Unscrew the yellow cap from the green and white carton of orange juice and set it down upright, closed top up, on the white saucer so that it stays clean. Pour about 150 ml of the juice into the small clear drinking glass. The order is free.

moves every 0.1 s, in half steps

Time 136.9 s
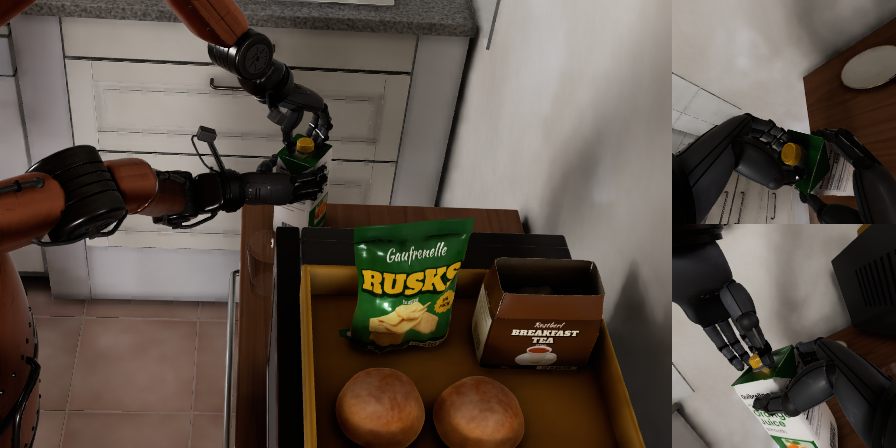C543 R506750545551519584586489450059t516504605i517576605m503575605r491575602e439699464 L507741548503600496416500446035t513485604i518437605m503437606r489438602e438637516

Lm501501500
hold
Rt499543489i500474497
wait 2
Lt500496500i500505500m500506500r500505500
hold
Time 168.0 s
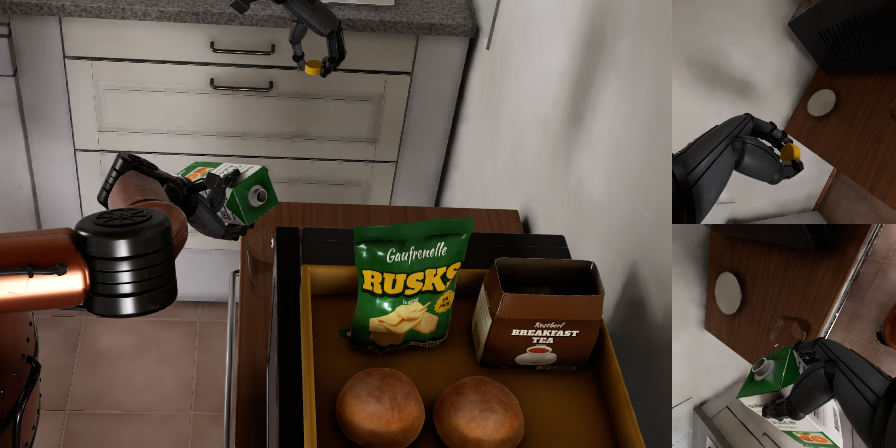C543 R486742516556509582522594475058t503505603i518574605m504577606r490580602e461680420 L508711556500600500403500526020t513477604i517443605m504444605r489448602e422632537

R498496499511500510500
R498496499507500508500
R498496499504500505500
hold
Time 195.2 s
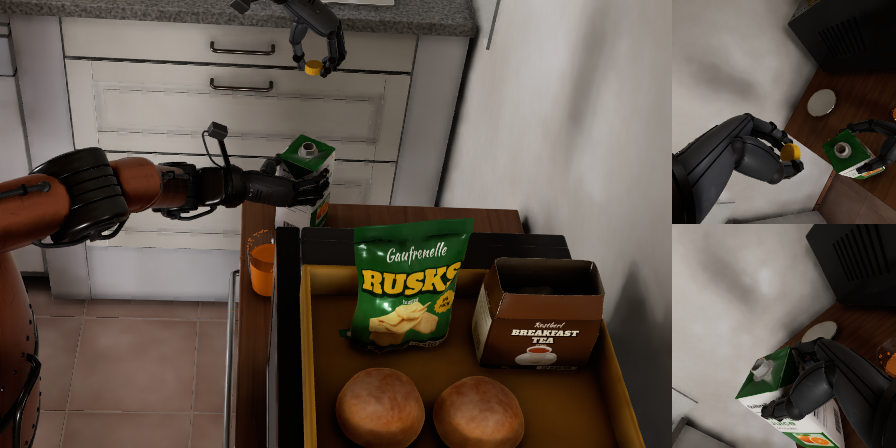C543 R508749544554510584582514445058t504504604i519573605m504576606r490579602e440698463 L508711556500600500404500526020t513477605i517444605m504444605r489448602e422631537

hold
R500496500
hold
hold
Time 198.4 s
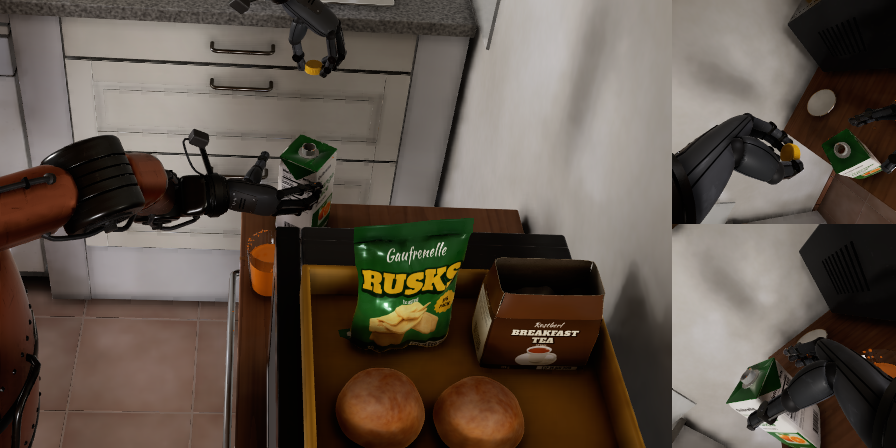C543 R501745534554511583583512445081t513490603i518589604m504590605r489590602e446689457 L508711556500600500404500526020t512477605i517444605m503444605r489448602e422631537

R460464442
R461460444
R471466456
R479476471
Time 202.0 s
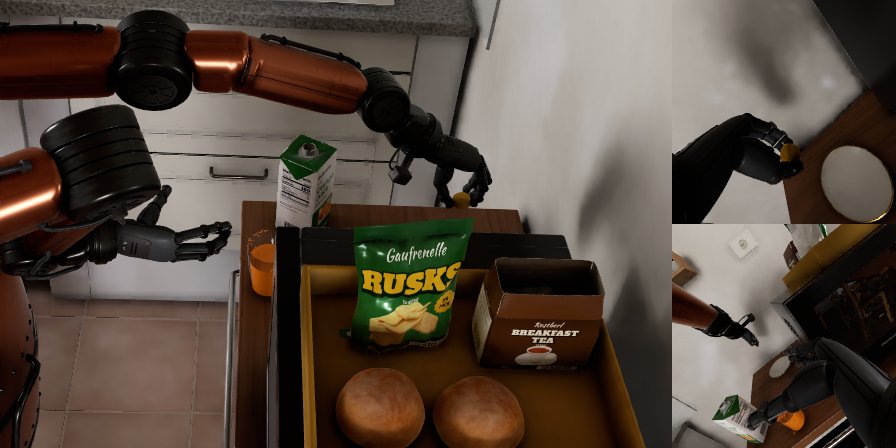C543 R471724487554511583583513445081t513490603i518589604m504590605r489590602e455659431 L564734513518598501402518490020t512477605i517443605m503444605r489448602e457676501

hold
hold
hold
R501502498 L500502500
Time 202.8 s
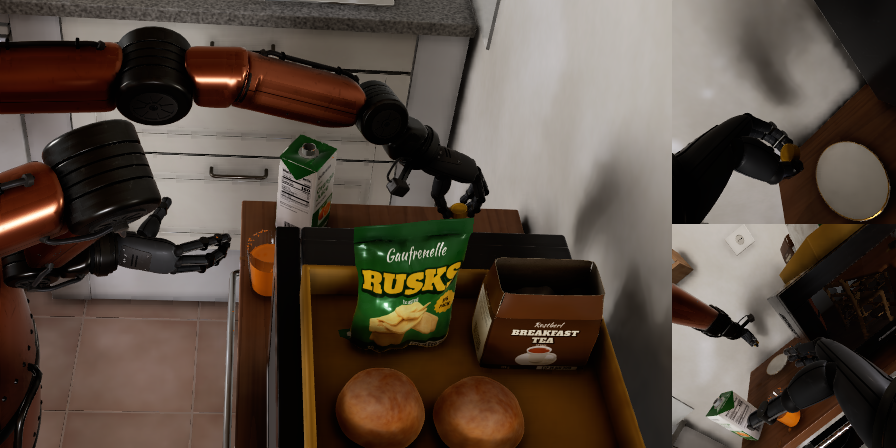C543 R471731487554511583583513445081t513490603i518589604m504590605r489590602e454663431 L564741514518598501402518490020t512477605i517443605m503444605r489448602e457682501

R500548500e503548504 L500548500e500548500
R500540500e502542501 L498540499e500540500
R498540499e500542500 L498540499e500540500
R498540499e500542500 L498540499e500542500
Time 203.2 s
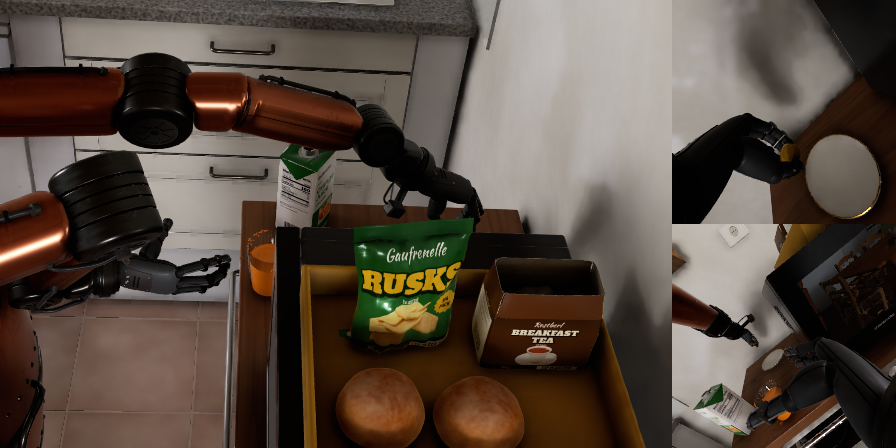C543 R471740487554511583582512445081t513490603i518589604m504590605r489590602e455673432 L564751513518598501402518490020t512477605i517443605m503444605r489448602e457691501

R500542500e500542500 L500542500e500544500
R500540500e500540500 L500538500e500542500
R498540499e500540500 L500538500e500540500
R498538499e500538500 L498538499e500540500
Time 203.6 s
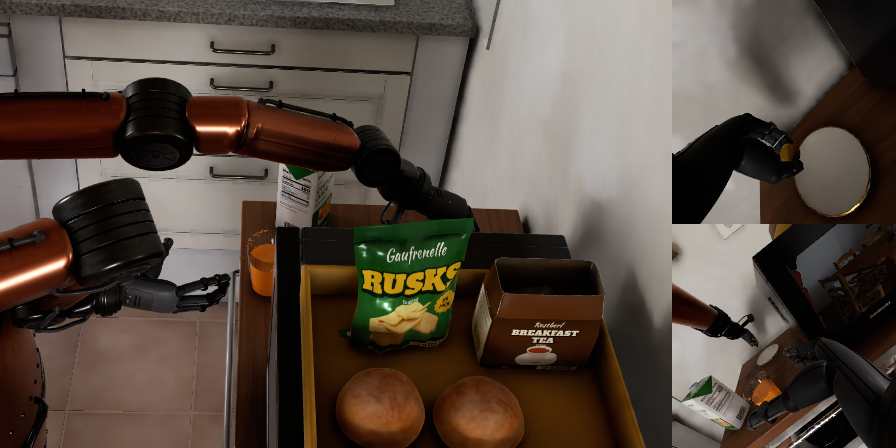C543 R471749487554511583583513445081t513490603i518589604m504590605r489590602e455682432 L564760513518598501402518490020t512477605i517443605m503444605r489448602e458700501

R500538500e500540500 L498540499e500540500
R500538500e500540500 L500540500e500540500
R500534500e500536500 L500534500e500536500
R500536500e500536500 L500534500e500536500
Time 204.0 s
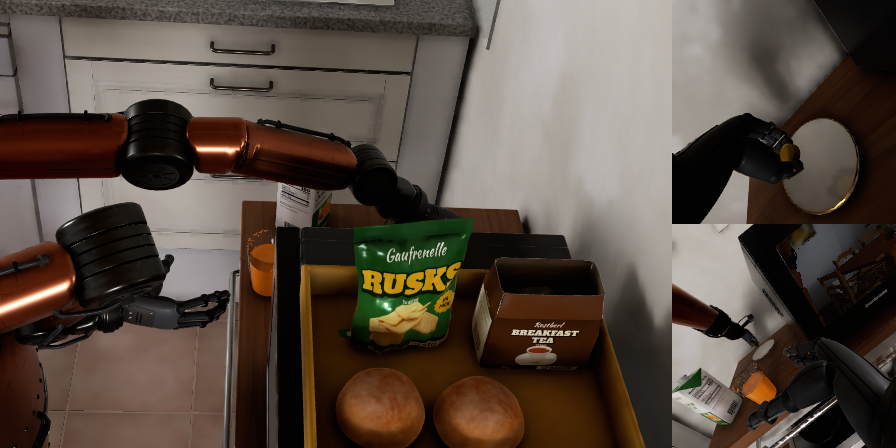C543 R471757487554511583583512445081t513490603i518589604m504590605r489590602e455691432 L564768513518598501402518490020t512477605i517443605m503444605r489448602e458709501

R498532499e498534499 L498530499e500534500
R498522499e496524495 L499522502e500526500
hold
hold
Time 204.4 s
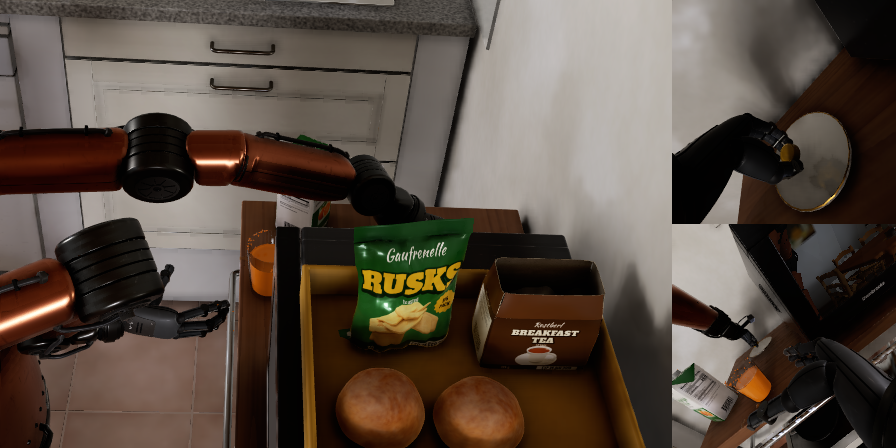C543 R471761487554511583583512445081t513490603i518589604m504590605r489590602e454696431 L564772514518598501402518490020t512477605i517443605m503444605r489448602e457714501

hold
hold
hold
hold
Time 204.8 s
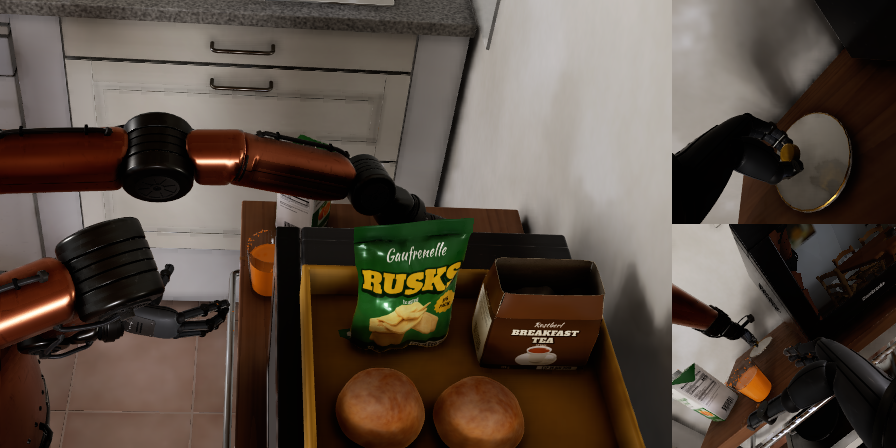C543 R471761487554511583583513445081t513490603i518589604m504590605r489590602e454696431 L564772514518598501402518490020t512477605i517443605m503444605r489448602e457714501

L498504499
L498510499
L500512500
L500510500
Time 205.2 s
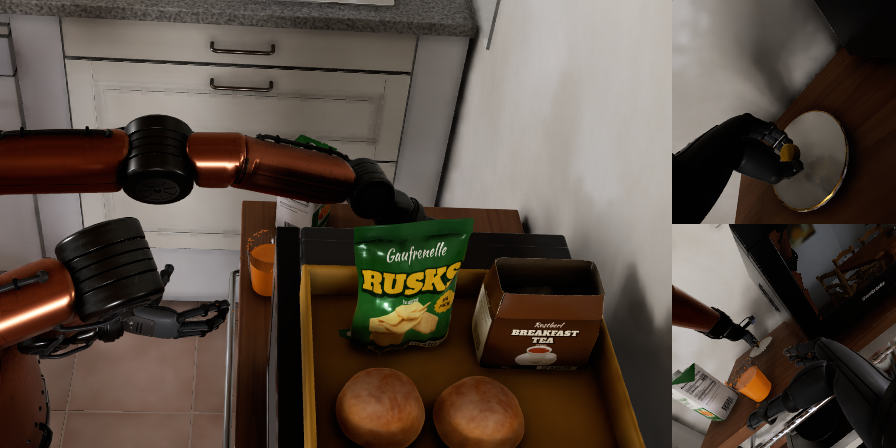C543 R471761487554511583583513445081t513490603i518589604m504590605r489590602e454696431 L564774514518598501402518490020t512477605i517443605m503444605r489448602e457715501

L500510500
L498512499
L498512499
L500510500
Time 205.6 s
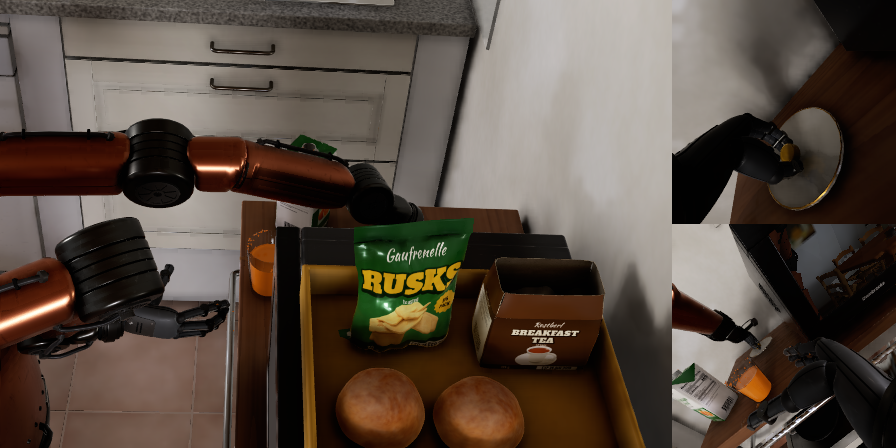C543 R471761487554511583583513445081t513490603i518589604m504590605r489590602e454696431 L564776513518598501402518490020t512477605i517443605m503444605r489448602e458717501

L500510500
L500512500
L498512499
L500498500
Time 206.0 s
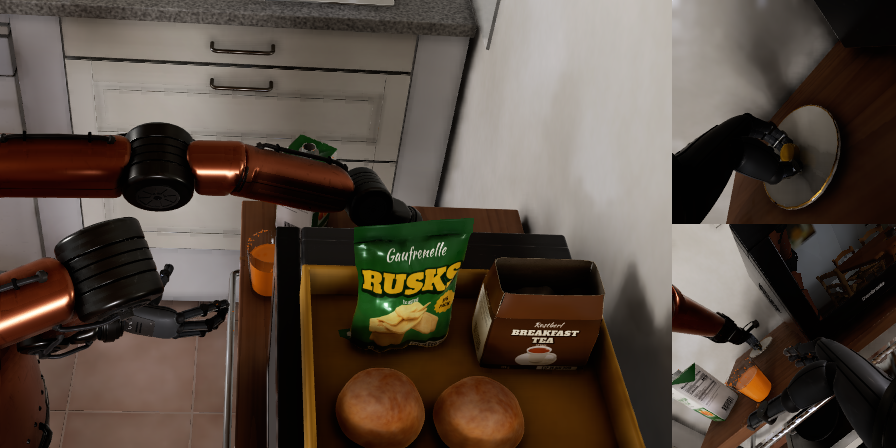C543 R471761487554511583583512445081t513490603i518589604m504590605r489590602e454696431 L564778514518598501402518490020t512476604i517443605m503443605r489448602e458719502

L500498500
hold
hold
hold
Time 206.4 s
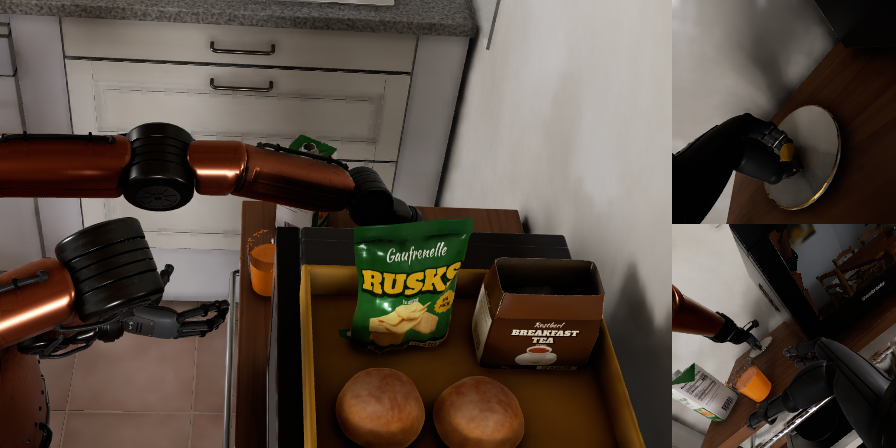C543 R471761487554511583583513445081t513490603i518589604m504590605r489590602e454696431 L564778514518598501402518490020t512476604i517443605m503443605r489448602e458719502

hold
Lt502488497
Lt501494498i500504499m500502499
Lt500501500i500499500m500499500
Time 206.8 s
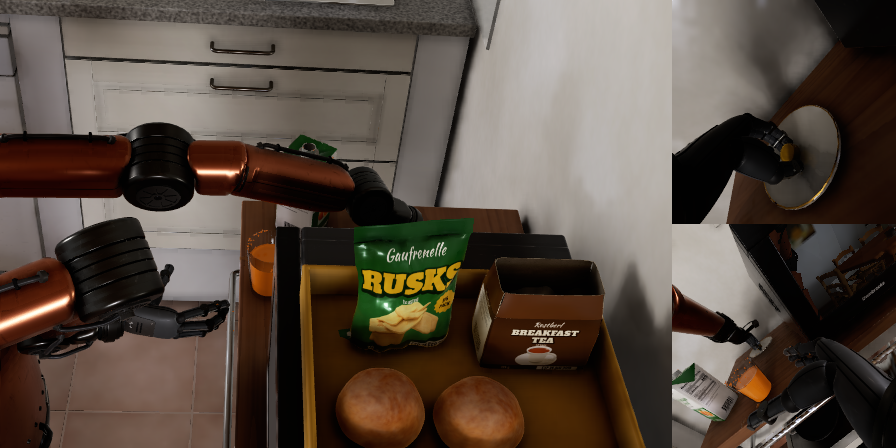C543 R471761487554511583583513445081t513490603i518589604m504590605r489590602e454696431 L564778514518598501402518490021t513477604i517443605m503443605r489448602e458719502

Lt500502500i500497500m500497500r500497500
Lt500504500i500496500m500496500r500495500
Lt500510500i500491500m500491500r500489500
L498500499t500511500i500493500m500493500r500489500
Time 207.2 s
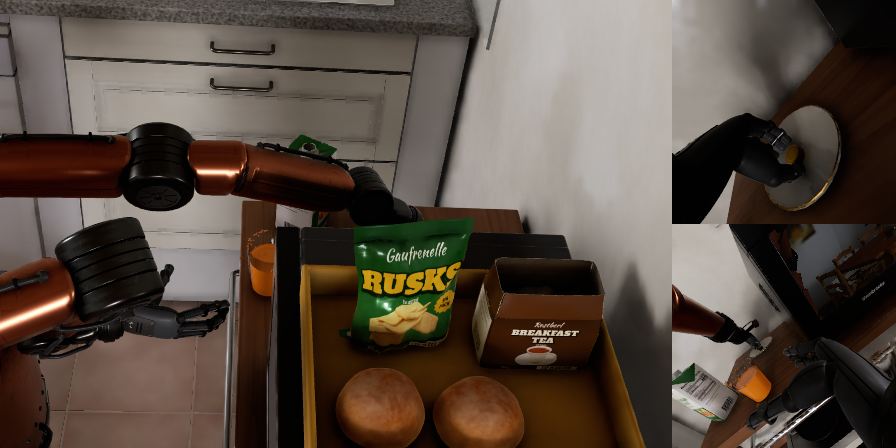C543 R471761487554511583583513445081t513490603i518589604m504590605r489590602e454696431 L564778514518598501402518490033t512482604i517436605m503436605r489440602e458719502

Li500497500m500496500
Lt500507500r500496500
Lt500506500
Lt500506500
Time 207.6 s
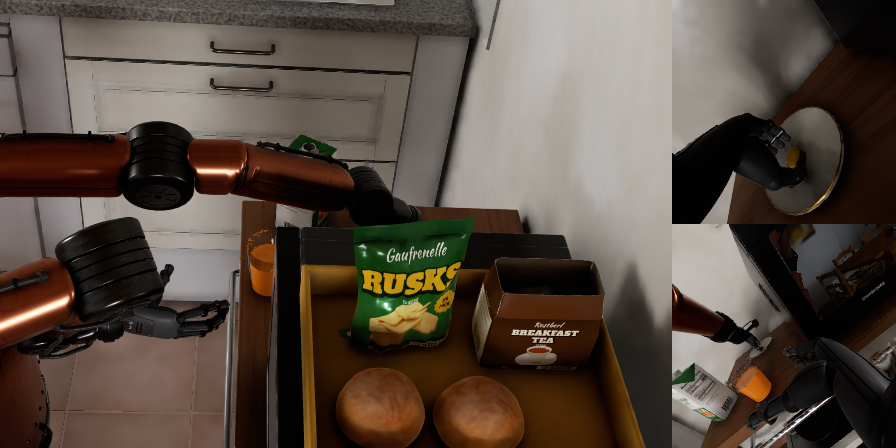C543 R471761487554511583583513445081t513490603i518589604m504590605r489590602e454696431 L564777513518598501402518490039t513486604i517435605m503434605r489435602e458718501

hold
hold
L500500500t500505501
hold
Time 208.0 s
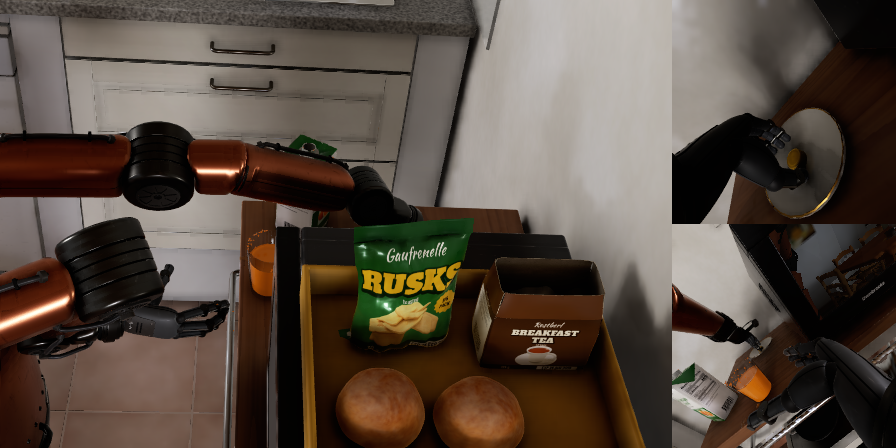C543 R471761487554511583583513445081t513490603i518589604m504590605r489590602e454696431 L564777513518598501402518490041t513489604i517435605m503434605r489434602e458718501

L500494500
L497488501t500503500
L496474500t500501500
L490456497t500497500
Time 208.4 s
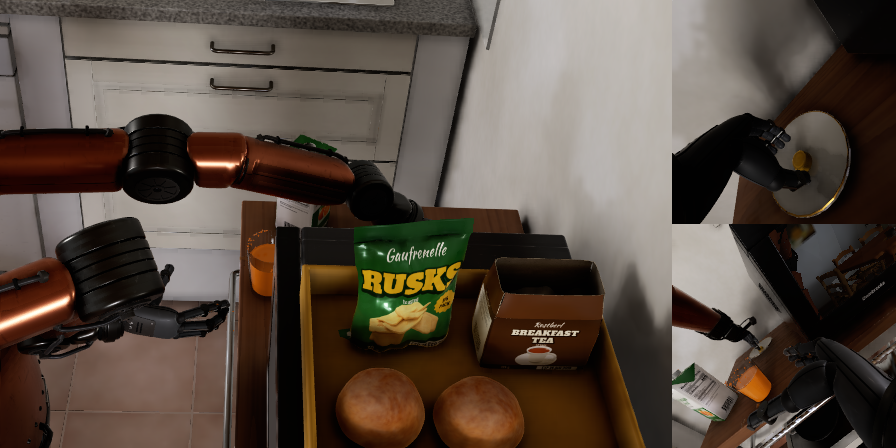C543 R471761487554511583583513445081t513490603i518589604m504590605r489590602e454696431 L563774513518598501402518490044t512491605i517435605m503434605r489434602e457715501

L479442498t500496500
L463432497
L450430497
L445434497
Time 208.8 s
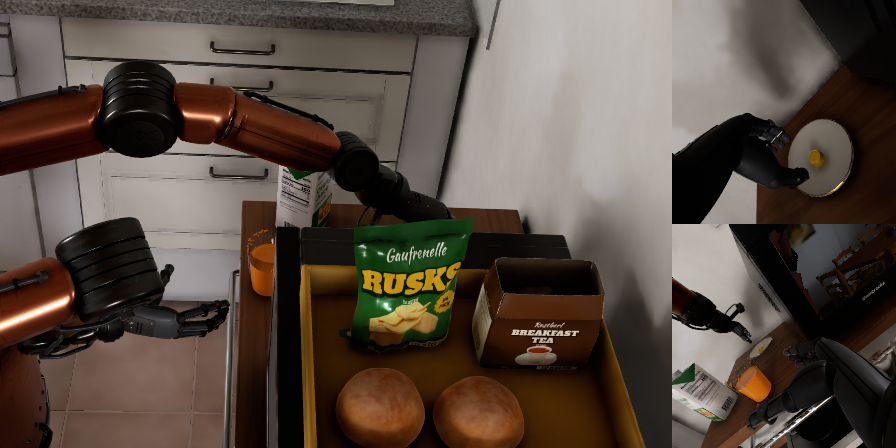C543 R471761487554511583583513445081t513490603i518589604m504590605r489590602e454696431 L555759513518598501402518490041t513488605i517435605m503434605r489434602e453694500

L454448497
L467466499
L482482500
L493492501
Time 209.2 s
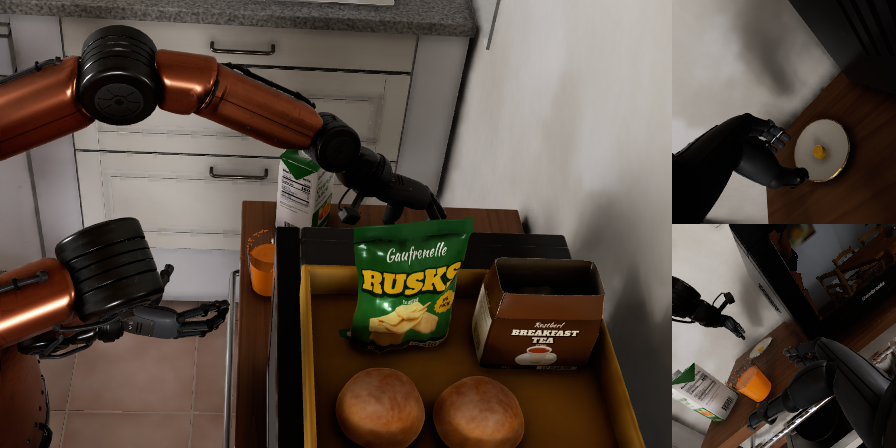C543 R471761487554511583583512445081t513490603i518589604m504590605r489590602e454696431 L549753513518598501402518490040t513488605i517435605m503434605r489434602e447681500

L498498499
hold
hold
hold
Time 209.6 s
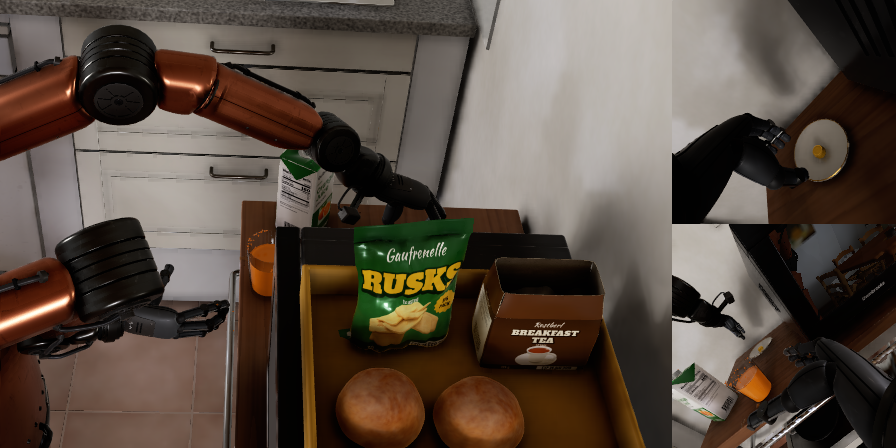C543 R471761487554511583583513445081t513490603i518589604m504590605r489590602e454696431 L549753513518598501402518490040t513488605i517435605m503434605r489434602e447681500

hold
hold
hold
hold
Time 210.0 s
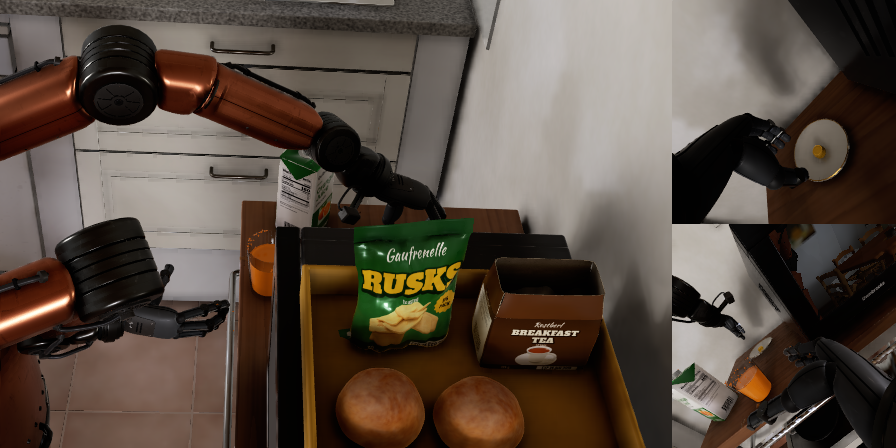C543 R471761487554511583583513445081t513490603i518589604m504590605r489590602e454696431 L549753513518598501402518490040t513488605i517435605m503434605r489434602e447681500

hold
hold
hold
hold
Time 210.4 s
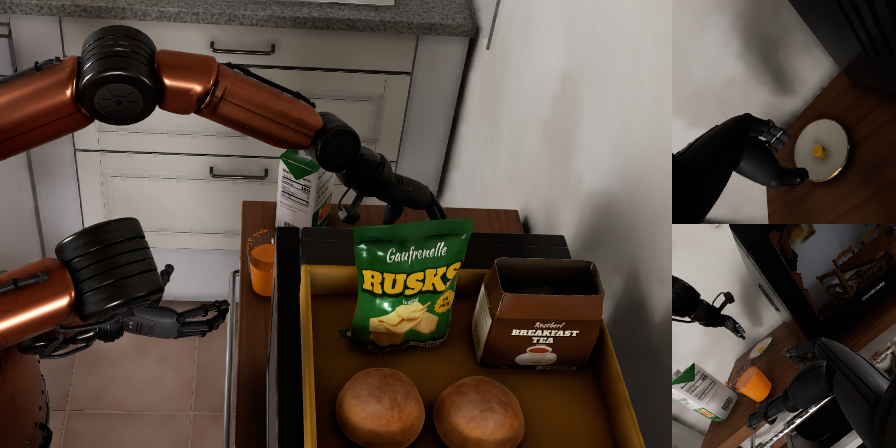C543 R471761487554511583583513445081t513490603i518589604m504590605r489590602e454696431 L549753513518598501402518490040t513488605i517435605m503434605r489434602e447681500

hold
hold
hold
hold
